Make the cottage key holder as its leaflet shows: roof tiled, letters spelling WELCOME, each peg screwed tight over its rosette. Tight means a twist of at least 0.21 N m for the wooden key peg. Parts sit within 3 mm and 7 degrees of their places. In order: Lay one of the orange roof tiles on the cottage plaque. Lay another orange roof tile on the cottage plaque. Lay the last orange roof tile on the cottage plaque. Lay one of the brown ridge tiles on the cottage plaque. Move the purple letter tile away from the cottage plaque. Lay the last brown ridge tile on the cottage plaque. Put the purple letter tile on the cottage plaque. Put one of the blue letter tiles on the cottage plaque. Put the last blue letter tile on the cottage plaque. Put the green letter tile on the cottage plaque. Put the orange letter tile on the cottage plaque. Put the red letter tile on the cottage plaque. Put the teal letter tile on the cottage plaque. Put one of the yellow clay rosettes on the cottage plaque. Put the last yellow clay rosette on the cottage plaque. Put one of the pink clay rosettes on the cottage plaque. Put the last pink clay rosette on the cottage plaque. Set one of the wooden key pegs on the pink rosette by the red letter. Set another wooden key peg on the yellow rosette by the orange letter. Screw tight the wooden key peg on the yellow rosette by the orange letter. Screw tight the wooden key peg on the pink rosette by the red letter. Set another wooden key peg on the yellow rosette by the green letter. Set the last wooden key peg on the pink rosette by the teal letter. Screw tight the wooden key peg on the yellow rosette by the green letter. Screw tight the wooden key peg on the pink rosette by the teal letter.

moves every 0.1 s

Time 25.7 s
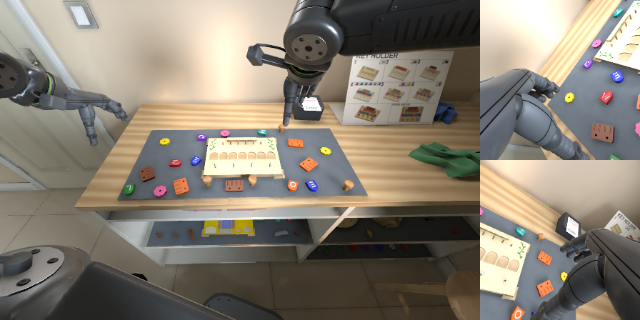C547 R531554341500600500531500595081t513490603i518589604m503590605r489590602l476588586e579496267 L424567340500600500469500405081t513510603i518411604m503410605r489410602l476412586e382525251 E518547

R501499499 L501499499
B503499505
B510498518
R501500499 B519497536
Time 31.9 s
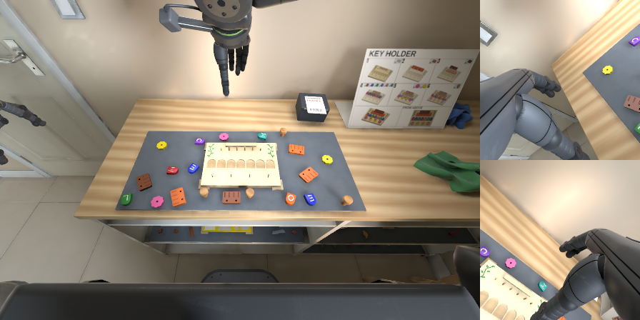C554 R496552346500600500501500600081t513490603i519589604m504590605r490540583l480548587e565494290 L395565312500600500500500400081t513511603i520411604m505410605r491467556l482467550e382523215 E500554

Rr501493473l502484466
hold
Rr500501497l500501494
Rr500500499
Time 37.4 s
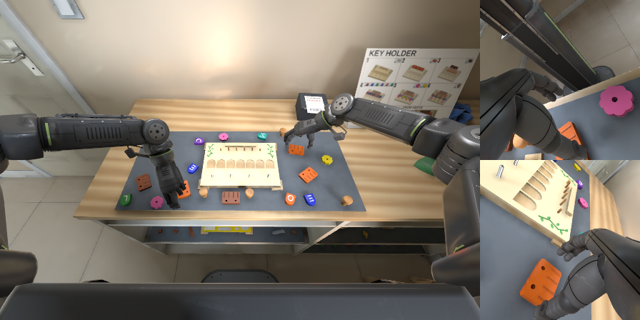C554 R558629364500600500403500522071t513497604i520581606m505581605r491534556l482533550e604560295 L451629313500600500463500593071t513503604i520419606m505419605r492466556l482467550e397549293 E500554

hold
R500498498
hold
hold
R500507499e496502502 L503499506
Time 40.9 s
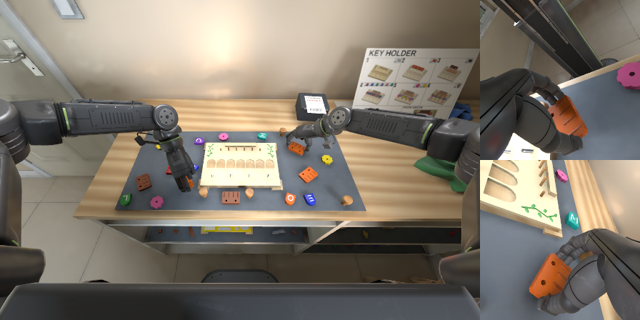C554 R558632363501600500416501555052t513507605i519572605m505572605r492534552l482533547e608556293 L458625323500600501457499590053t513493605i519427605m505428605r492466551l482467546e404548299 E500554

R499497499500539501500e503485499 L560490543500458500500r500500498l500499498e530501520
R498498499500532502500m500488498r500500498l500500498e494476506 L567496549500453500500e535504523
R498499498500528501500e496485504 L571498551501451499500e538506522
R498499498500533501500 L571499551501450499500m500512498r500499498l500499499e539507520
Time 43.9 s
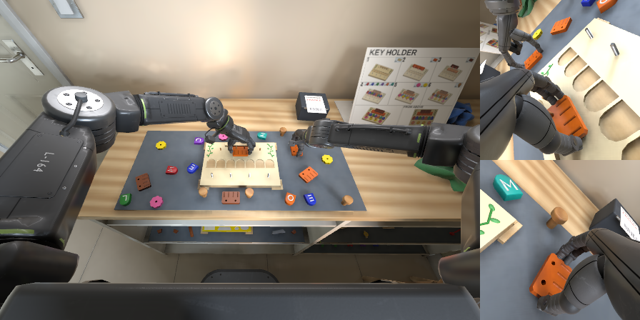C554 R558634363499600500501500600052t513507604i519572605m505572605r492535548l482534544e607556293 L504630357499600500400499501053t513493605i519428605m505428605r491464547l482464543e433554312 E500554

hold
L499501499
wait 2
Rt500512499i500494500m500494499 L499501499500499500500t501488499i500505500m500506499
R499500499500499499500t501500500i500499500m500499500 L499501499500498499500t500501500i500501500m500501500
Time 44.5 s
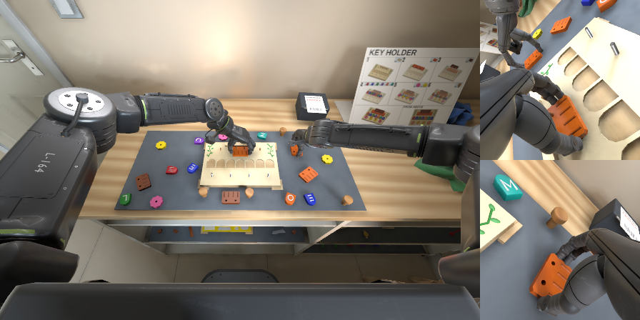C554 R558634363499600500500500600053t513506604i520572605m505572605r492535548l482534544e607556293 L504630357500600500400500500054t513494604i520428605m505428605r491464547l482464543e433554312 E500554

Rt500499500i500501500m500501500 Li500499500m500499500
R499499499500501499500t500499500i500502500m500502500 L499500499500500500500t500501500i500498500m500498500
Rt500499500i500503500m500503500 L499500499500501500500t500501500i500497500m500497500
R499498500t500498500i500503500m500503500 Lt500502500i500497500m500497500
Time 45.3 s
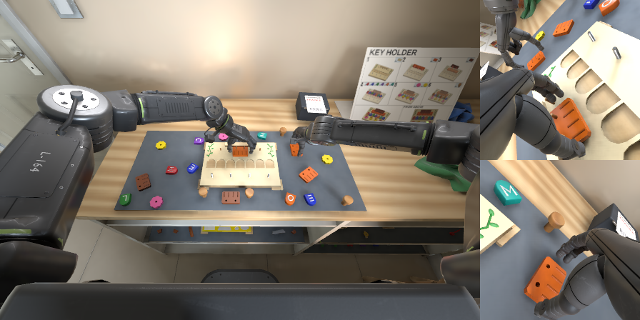C554 R558631363500600500495500600064t513501604i520577605m505577605r492534552l482533546e608554292 L504627356500600500400500500065t513499604i520423605m505420605r491466552l482466545e432553312 E500554

R499492502500467500500r500500502l500500501e502483499 L484481494501498500500m500501500r500500503l501502503
R500495503500460500500r500500502l500500501e499481502 L467486488500495500500r500500502l501501503
R499495503500462500500l500500501e498489503 L446493480500491500500m501502500l501501502
R499495504501466501500r500500502l500500501e499497501 L430497474500488500500r500500501
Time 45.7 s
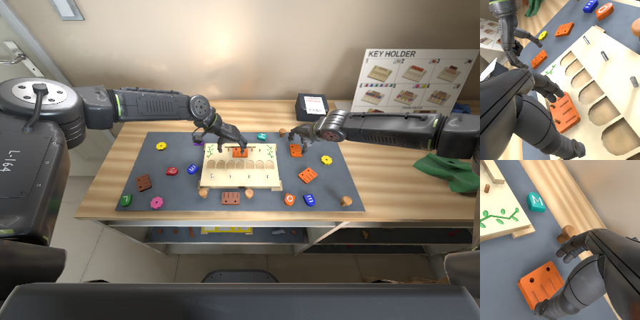C554 R558631364501600499460501591064t513501604i520577605m505577605r492534554l482533547e608550292 L495625354500600501400500496065t513499604i520423605m505421605r491466554l482467548e423549309 E500554

R499495503501470501500l500500501 L420500470500486500500r500500501l500500501
R499496503501470500500l501499502 L416501469499486500500l500500501
R500498502500467500500 L416502468499486500500e433502448
R500499503500461500500l500500501 L416503468499486500500l500500501e437510442
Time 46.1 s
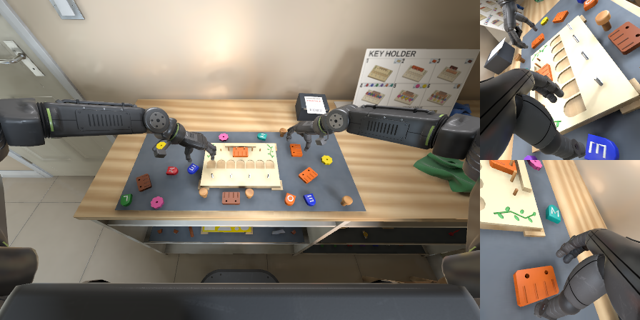C554 R558629366501600500428501569064t513501604i520577605m505577605r492534555l482533549e609553292 L466624344501600501402501478065t513499604i520423605m506422605r491466555l482468549e401544296 E500554

R500499503500452501500l500500501 L416504469499486500500e441517435
R499499504500446501500 L415505469499486500500
R498499503500448502500 L415506469499486500500
R498499503500456502500 L416507469499486501500
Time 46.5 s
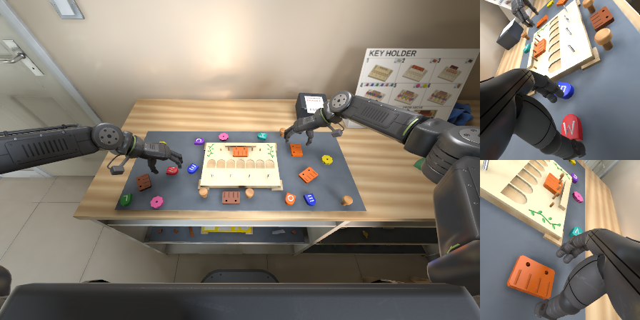C554 R558629367501600500402501520064t513501604i520577605m505577605r492534555l482533550e602562297 L439626334501600501407501463065t513499604i520423605m506422605r491466555l482468550e382549274 E500554

R499499501501471501500 L426510472499487501500
R500500500 L440513477499490501500
L462511485499493501500
L481506492
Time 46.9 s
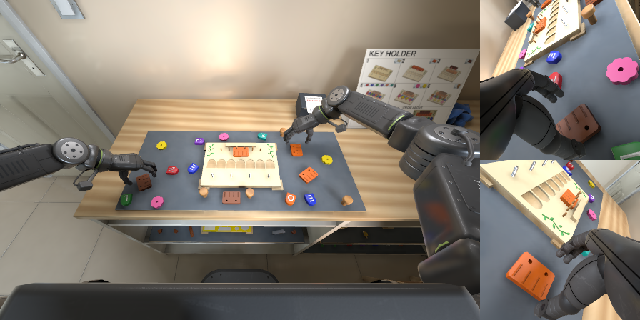C554 R558629368500600500400500501064t513501604i520577605m505577605r492534555l482533550e596565301 L421629328501600500412501453065t513499604i520423605m506422605r491466555l482468550e376552258 E500554

hold
hold
hold
hold
R501506497500501500500t500505500i500496500m500495500
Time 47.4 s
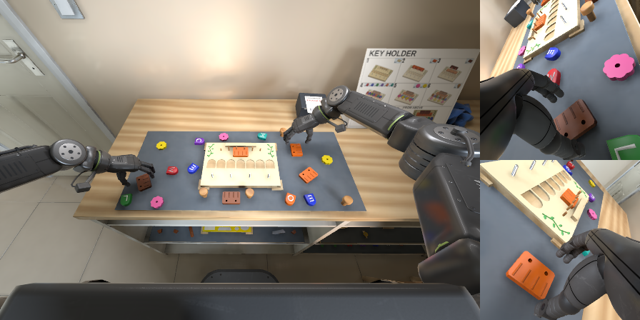C554 R558629368500600500400500501064t513501604i520577605m505577605r492534555l482533550e595565301 L420630327500600500412500452065t513499604i520423605m506422605r491466555l482468550e376552256 E500554

R501514496499501500500
R501517496t500502500i501500500m500499500
R501514497t500508500i500497500m500497500l500500499
R501508499t500502500i500498500m500499500l500501500
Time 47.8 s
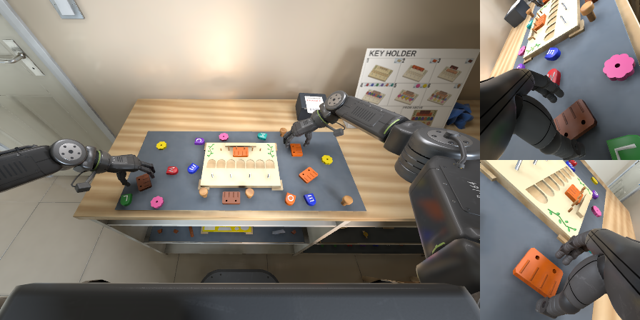C554 R558634367500600499400500502056t513505604i520575605m505574605r492534555l482533550e594567301 L420630327500600500412500452065t513499604i520423605m506422605r491466555l482468550e376552256 E500554

Rt500506500i500497500m500497500
Rt500498500i500499500m500501500l500500501
Rm500501500
Ri500501500
hold
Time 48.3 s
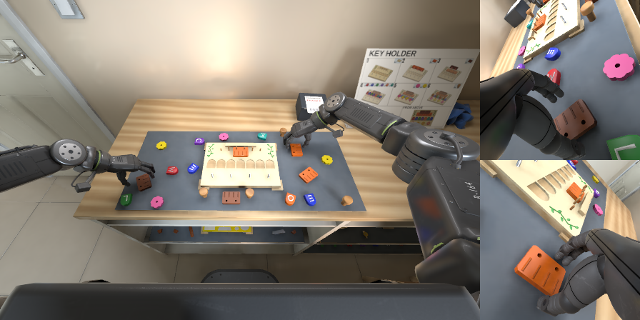C554 R558635368500600499400500502054t513506604i520573605m505573605r492534555l482533551e594568301 L420630327500600500412500452065t513499604i520423605m506422605r491466555l482468550e376552256 E500554

R500499498l500500499
Rt500503500i500498500m500497500
Rt500509500i500492500m500492500
R500500498501500500500t500512500i500488500m500488500
Rt500511500i500488500m500489500
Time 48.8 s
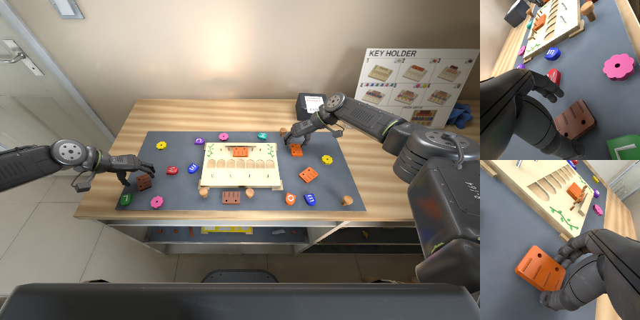C554 R558635367500600500400500502039t513513605i520566606m505566605r492534555l482533550e594568301 L420630327500600500412500452065t513499604i520423605m506422605r491466555l482468550e376552256 E500554

Rt500502500i500499500m500499500
Rt500511498i499498499m500497498r500500499l501500499
R501499498t501521495i499494498m500493497r500500497l501500498
R501497498t502522494i499491498m500491497
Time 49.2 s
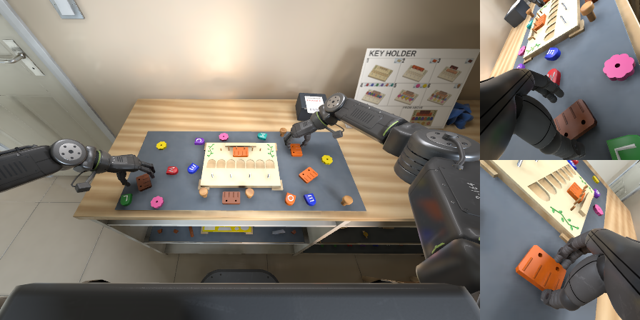C554 R558635367500600500400500502036t513516604i520565605m505565605r492534554l482533549e595568301 L420630327500600500412500452065t513499604i520423605m506422605r491466555l482468550e376552256 E500554

R499492498500502500500t502522494i499488498m500487497l501500498e503493500
R493480497500510500500i499487498r500500498l500500498e514484495
R485470495500519500500r500500498
R476471492500532500500i499488498r500500498l500500498
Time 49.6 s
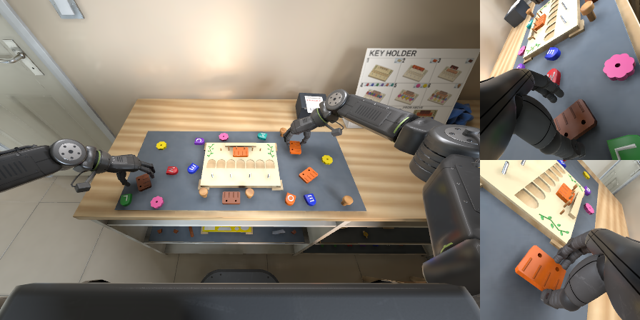C554 R556630367501600500401501510035t513516604i520564605m505564605r492534551l482533546e599564299 L420630327500600500412500452065t513499604i520423605m506422605r491466555l482468550e376552256 E500554

R468479490500541500500
R466488489501543501500t502523494r500500498l500501498e514469494
R467492489501540502500 Le500498503
R471494490501535502500
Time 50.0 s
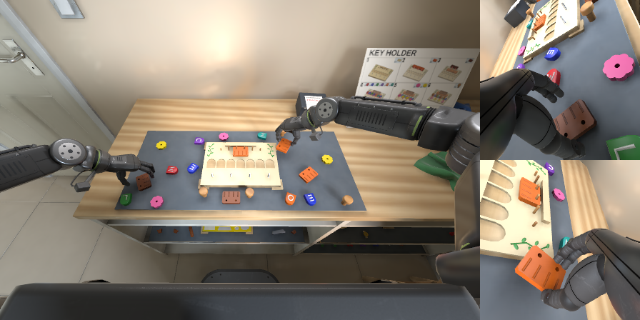C554 R545624364502600500418501557035t513516604i520564605m506564605r492534549l482534544e605553296 L420629327500600500412500452065t513499604i520423605m506422605r491466555l482468550e376552256 E500554

R474494490500532502500r499501499l500501499e490470508
R475495490500532502500e491486507
R473496490500534501500
R467497490500542501500r500501499l500501499
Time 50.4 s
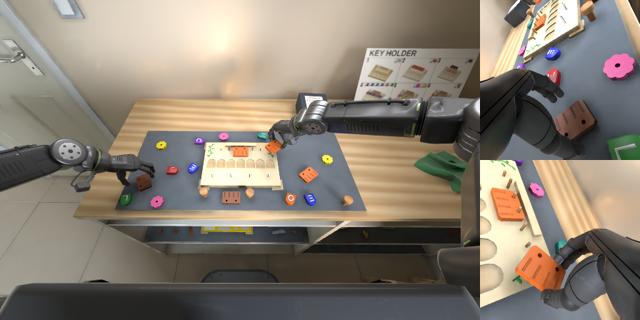C554 R537624361501600499444502583035t513516604i520564605m506564605r491535548l482535543e602546298 L420630327500600500412500452065t513499604i520423605m506422605r491466555l482468550e376552257 E500554

R462498490501549501500
R461500491502550501500e464520522
R466502493503544501500e461516522
R477502495502530500500e469512516
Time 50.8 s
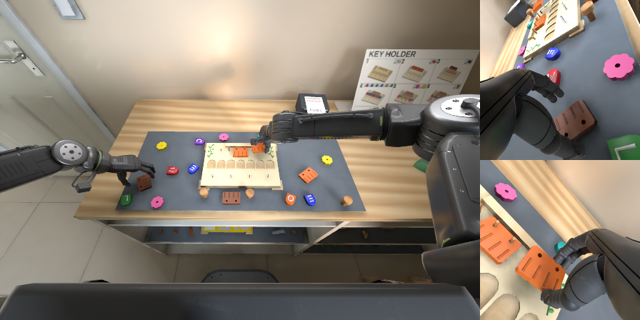C554 R525625358500600500492500600035t513516604i520564605m506564605r492535547l482536543e593552304 L420630327500600500412500452065t513499604i520423605m506422605r491466555l482468550e376551257 E500554

R489502496e482507509
hold
hold
hold
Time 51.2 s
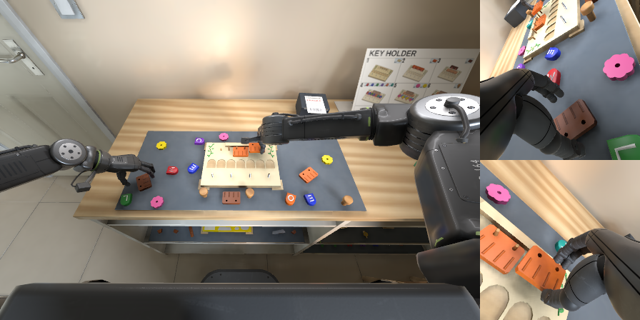C554 R523624358500600500501500600035t513516604i520564605m506564605r492535547l482536543e589553306 L420630327500600500412500452065t513499604i520423605m506422605r491466555l482468550e376551257 E500554

hold
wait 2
R502500499
R502501499
hold
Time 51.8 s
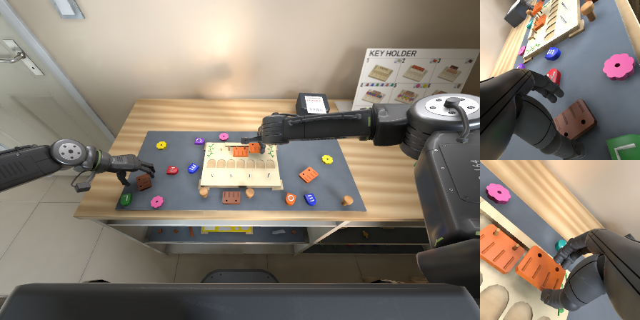C554 R523625358500600500501500600035t513516604i520564605m506564605r492535547l482536543e589553306 L420630327500600500412500452065t513499604i520423605m506422605r491466555l482468550e376551257 E500554

hold
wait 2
R501500499
R501502499500500501500
R501503499
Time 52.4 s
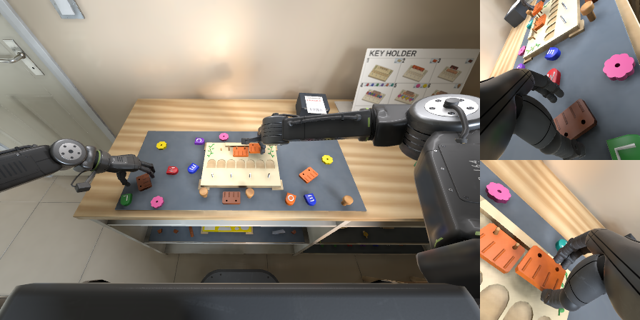C554 R523625358500600500501500600035t513516604i520564605m506564605r492535547l482536543e589554306 L420630327500600500412500452065t513499604i520423605m506422605r491466555l482468550e376551257 E500554

R501505499
R501505499
R501505499
R501505499
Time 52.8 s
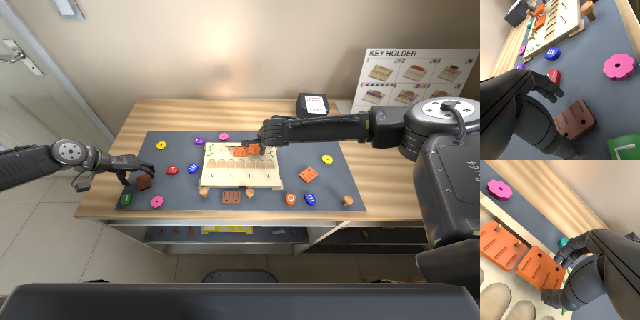C554 R523627358500600500501500600035t513516604i520564605m506564605r492535547l482536543e589555306 L420630327500600500412500452065t513499604i520423605m506422605r491466555l482468550e376551257 E500554

R501505499
R501506499
R501506499
R501506499
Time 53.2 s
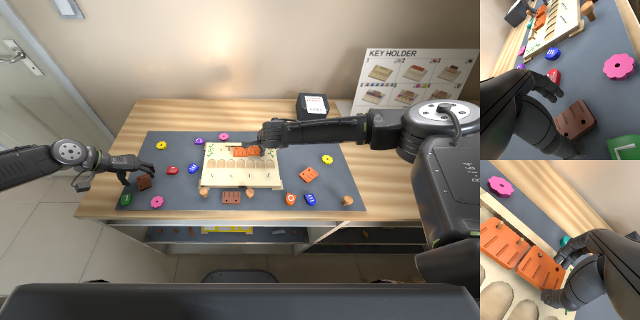C554 R523629358500600500501500600035t513516604i520564605m506564605r492535547l482536543e588556306 L420630327500600500412500452065t513499604i520423605m506422605r491466555l482468550e376551257 E500554

R501506499
R501504499
hold
hold
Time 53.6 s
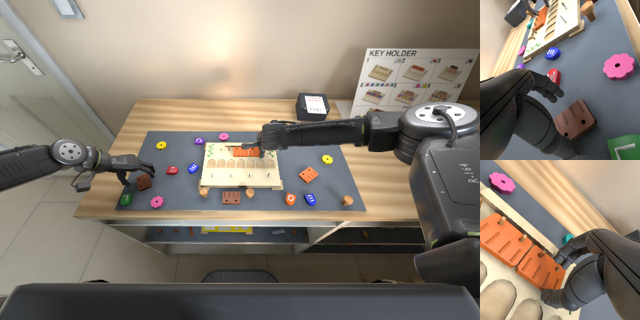C554 R523631358500600500501500600035t513516604i520564605m506564605r492535547l482536543e588557306 L420630327500600500412500452065t513499604i520423605m506422605r491466555l482468550e376551257 E500554

R501500499
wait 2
Rt501512498i500495499m499494498 L501506500500501500500t500495500i500505500m500505500
R501500499500499500500t500499500i500499500m500499500 L501512501
Ri500501500m500501500 L501515501t500498500i501500500m500501500
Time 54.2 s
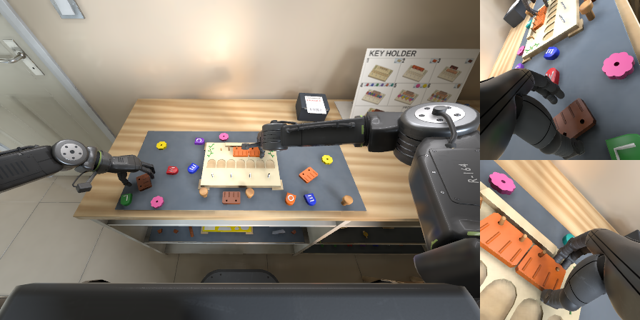C554 R523631358500600500501500600037t513515604i520564605m505564605r492535547l482536543e588557306 L420631328500600500412500453058t513496604i520426605m506426606r491466555l482468550e376552258 E500554

R501500499500501500500t500499500i500502500m500502500 L501512500t500493500i500503500m500503499
Rt500499500i500502500m500502500 Lt500498500i500501500m500501500
R501499499t500498500i500503500m500503500 L501503499501500500500t500493500i500504500m500504500
R501495499t500492500i500508500m500509500r500499503l500498502 Lt500502500i500499500m500500501
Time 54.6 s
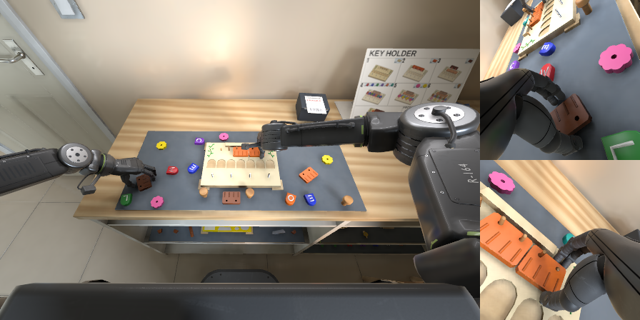C554 R523631358500600500501500600041t513512604i520567605m505567605r492535547l482536543e588558306 L420635328500600500412500453051t513492605i520428605m506428605r491466555l482468550e377553259 E500554

R501490499t500493500i500506500l500499502 Li500499500m500499500
R501483499m500504500r500498504l501498505e500489501 Lm500499500
R503479498500499500500r500499505l500499503 Lm500499500
R515481490500493500500m500499500r500500504
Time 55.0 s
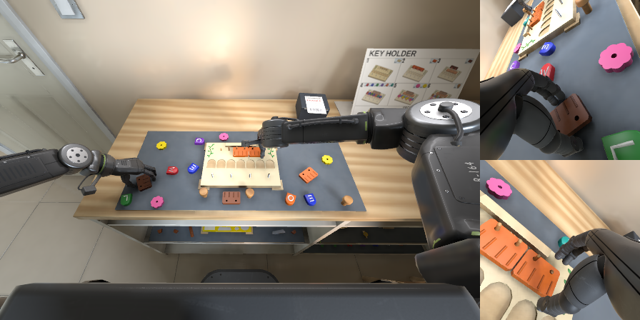C554 R523627357500600500501500600055t513506605i520573605m505574605r492533552l482533547e589555306 L420635328500600500412501453054t513494605i520427605m506428605r491466555l482468550e377553259 E500554

R530486480500486500500r500501503l500500501
R549493467500477500500l501500501
R563498457500470500500r500500501l501500501e569487448
R571501451500466500500l500500501e572486435 Lm499500500
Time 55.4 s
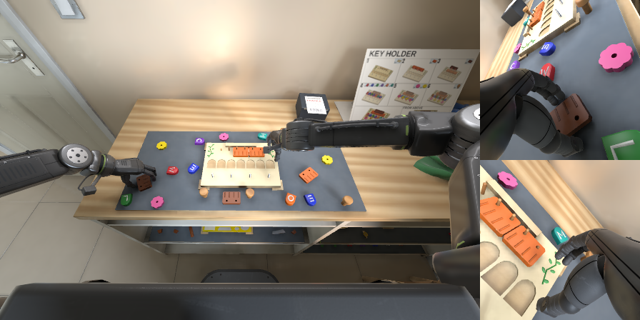C554 R536624349500600501481500598055t513505604i520573605m505573605r492534555l482533548e605551296 L420635328501600501412501453054t513494605i520427605m506428605r491466555l482468550e377553259 E500554

R572503449499465500500l500500502e566490427
R563507455499469500500e552498432
R550512464499475501500e535504445
R531514478500484501500e519508465
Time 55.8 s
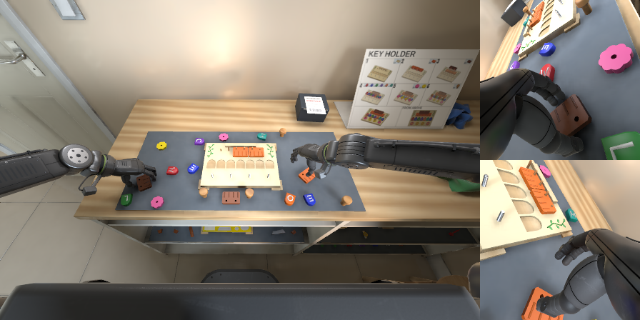C554 R556626335500600500448500585055t513505604i520573605m505573605r492534555l482533550e623550274 L420635328500600500412501453054t513494605i520427605m505427605r491466555l482468550e376553260 E500554

R515514489 Lm501500500
R506510496
hold
L500499499
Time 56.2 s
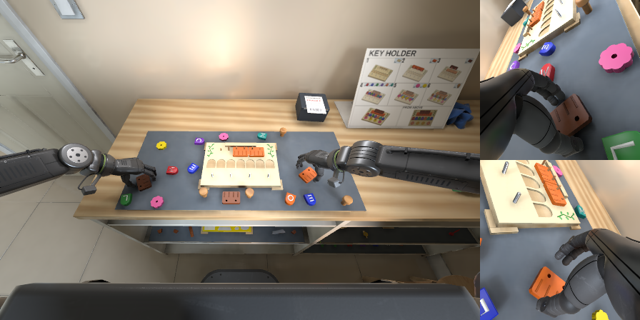C554 R560629332500600500441500581055t513505604i520573605m505573605r492534555l482533550e625551270 L420635328500600500412501453054t513494605i520427605m506428605r491466555l482468550e377553260 E500554

R500500498
hold
hold
hold
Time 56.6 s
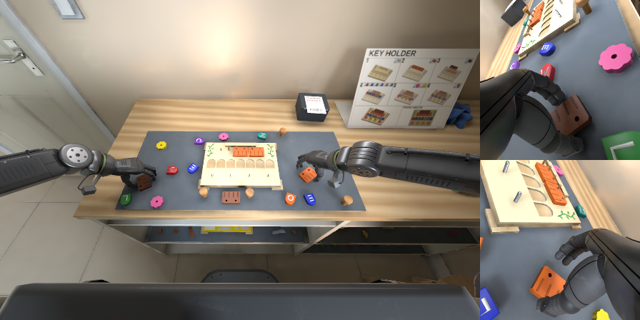C554 R560629332500600500442500581055t513505604i520573605m505573605r492534555l482533550e625551270 L420635328500600500412501453054t513494605i520427605m506428605r491466555l482468550e377553260 E500554

R501507500
R501514500500500499500
R501517500
R500514500
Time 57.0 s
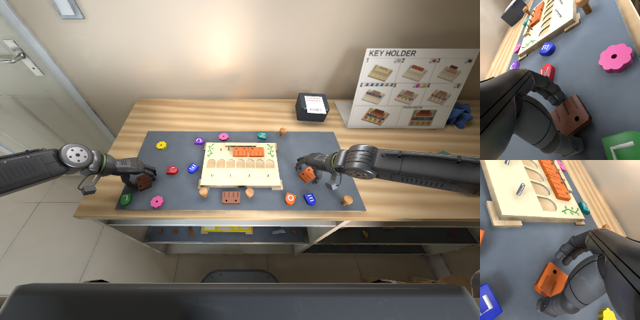C554 R561633332500600500442500581055t513505604i520573605m505573605r492534555l482533550e624553271 L420635328500600500412501453054t513494605i520427605m506428605r491466555l482468550e377553260 E500554

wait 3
R500500499
hold
hold
R500500498500500501500t500506500i500494500m500494500
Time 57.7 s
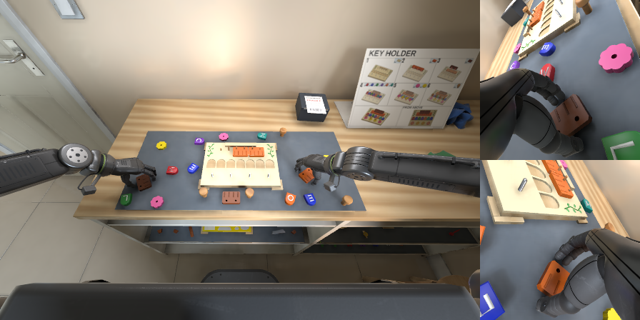C554 R561635333501600500442500581055t513505604i520573605m505573605r492534555l482533550e624554272 L420635328500600500412501453054t513494605i520427605m506428605r491466555l482468550e377553260 E500554

Rt500511500i500489500m500489500
Rt500512500i500488500m500488500
Rt500504500i500499500m500496500
Rt500506499i500498499m500498499l500500499
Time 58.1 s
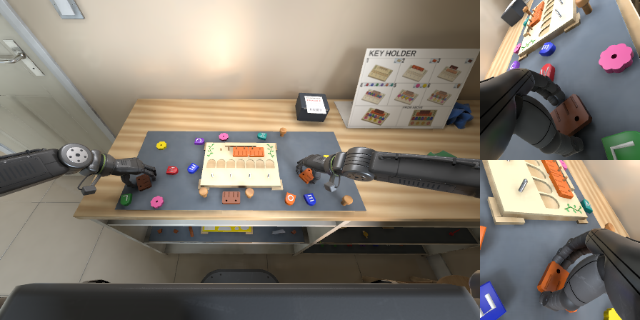C554 R561635332500600500442500581038t513513605i520563606m505564606r492534555l482533550e624554272 L420635328500600500412501453054t513494605i520427605m506428605r491466555l482468550e377553260 E500554

R500499499t501515497i499494499m500495498r500500498l500500498
R500494499t501522495i499489498m500491497l501500498
R500488499m500490497r500500497l501500498
R500480499t501522495i499487498m499488497l501500498
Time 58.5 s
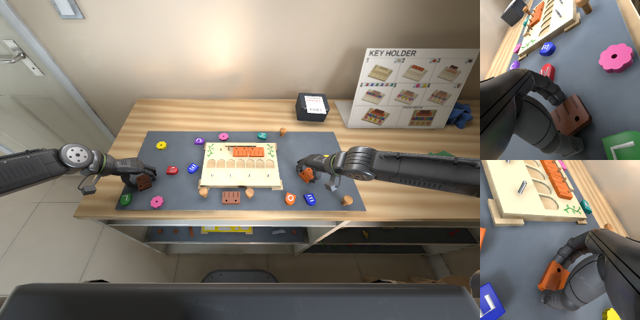C554 R560633332500600500442500581036t513515604i520564605m506564605r492534553l482533548e624553271 L420635328500600500412501453054t513494605i520427605m506428605r491466555l482468550e377553260 E500554

R498475500r500500498
R488475503500502500500r500500498l500500498
R474478508500506500500r500500498
R454484515500511500500
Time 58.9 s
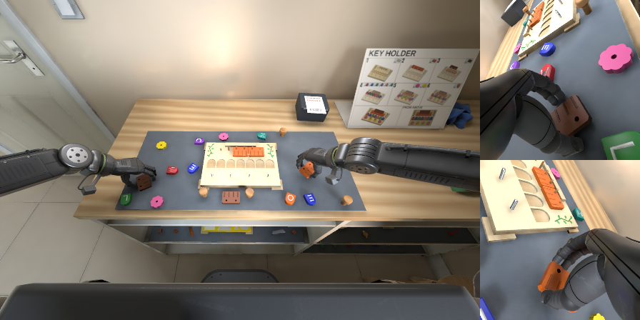C554 R557626334500600500443500582036t512515604i520563605m505563605r492534551l482533546e624551272 L420635328500600500412501453054t513494605i520427605m506428605r491466555l482468550e376553260 E500554

R438489520500515500500t502523494m500489497r500500498l500501498e464504555
R427493523500517500500e451509564
R423495525501518500500e443510564
R421497524501519501500r500501499l500501499e433513561
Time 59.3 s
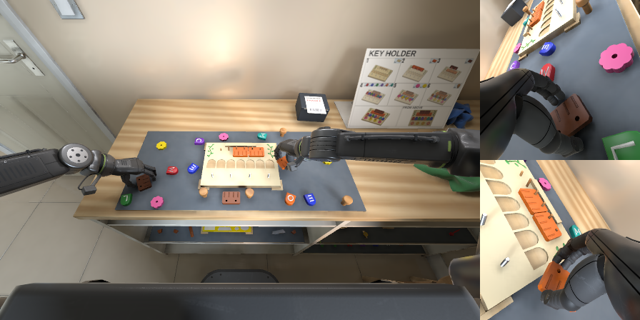C554 R536623341500600499459501591035t513515604i520563605m505563605r492533549l482534544e611553290 L420635328500600500412500453054t513494605i520427605m506428605r491466555l482468550e377553260 E500554

R422498525501519501500e427512555
R422498524501519501500
R422498524501519500500
R422499524501519500500t503523494r499501499
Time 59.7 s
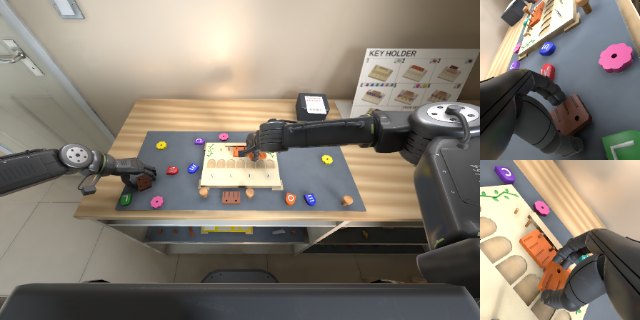C554 R511623349500600499479501598035t513515604i520563605m505563605r492534548l482535543e587557307 L420635328500600500412500453054t513494605i520427605m506428605r491466555l482468550e377553259 E500554

R424500524501518500500e411513523
R434503520501516500500e422511513
R449504515501512500500e437509506
R469504509501508500500e461507501
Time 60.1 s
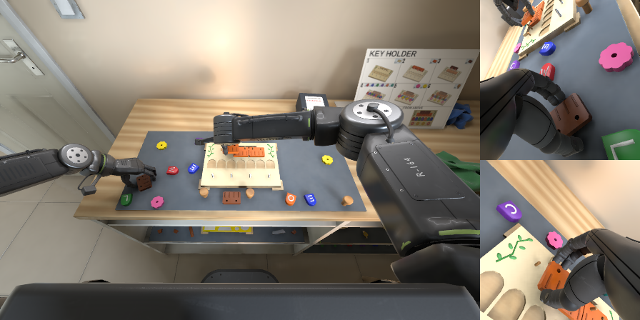C554 R489624356500600499497501600035t514515604i520563606m505563605r491535547l482535543e562561313 L420635328500600500412501453054t513494605i520427605m506427605r491466555l482468550e377553259 E500554

Re479504500
hold
hold
R501500499
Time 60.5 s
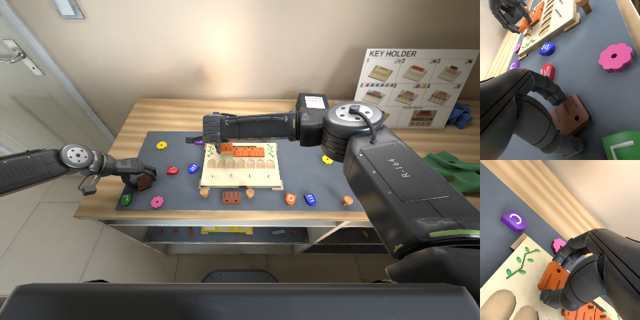C554 R485625358500600499501501600035t514515604i520563606m505563605r491535547l482535543e556562313 L420635328500600500412501453054t513494605i520427605m506427605r491466555l482468550e377553259 E500554

hold
R501501499501499501500
R501502499
R502504499
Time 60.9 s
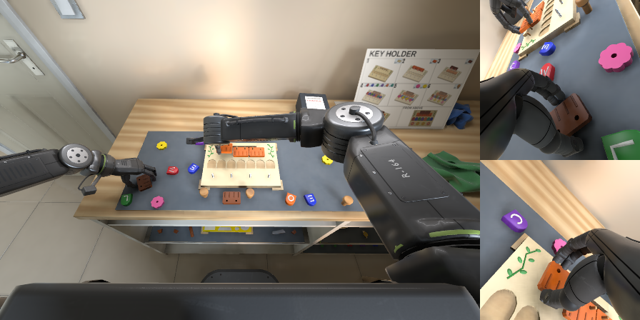C554 R485625358499600500500500600035t514515604i520563606m505563605r491535547l482535543e557562313 L420635328500600500412501453054t513494605i520427605m506427605r491466555l482468550e377553259 E500554

R501505499t501522494r500501499
R501505499
R501506499
R501506499
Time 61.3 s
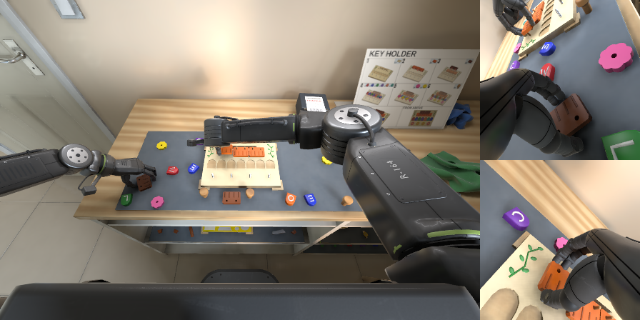C554 R485627358499600500500500600035t513515604i520563606m505563605r491536547l482535543e557563313 L420635328500600500412501453054t513494605i520427605m506427605r491466555l482468550e377553259 E500554

R501506499
R501506499
R501506499
R501506499
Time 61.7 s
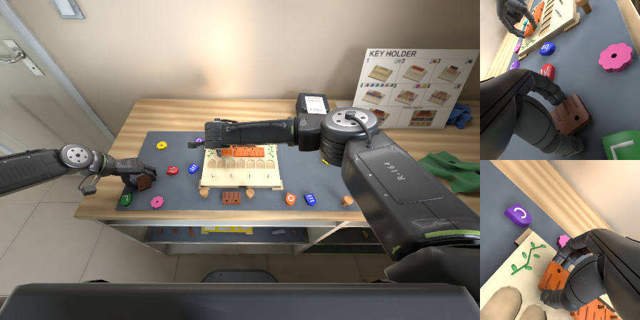C554 R485630358499600500500500600035t513515604i520563606m505563605r491536547l482535543e556565312 L420635328500600500412501453054t513494605i520427605m506427605r491466555l482468550e377553259 E500554

R501506499
R501505499
hold
hold
hold
